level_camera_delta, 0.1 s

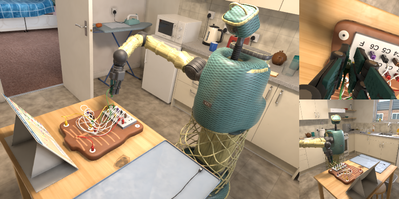R -143 682 1189, -10 99 -13, 74 -1 -68, 11. Base. Camera 846, 6 51 86, 99 -12 0

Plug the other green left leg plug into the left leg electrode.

R491527513493500508495 B500500500
